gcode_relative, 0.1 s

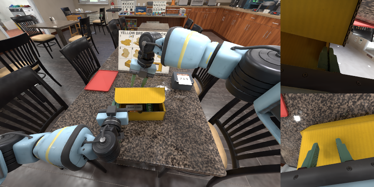R 626 14 893, 0 26 -96, 2 -96 -26, 42. L 541 107 872, 100 3 -8, -4 100 -3, 2. Base. Head 0 44. Camera 225 0 1219, 72 0 -69, 0 -100 0

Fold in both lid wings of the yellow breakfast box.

T2 G91 G1 X0.4 Y0.0 Z0.2 A0.0 B0.0 C0.0 S30.1
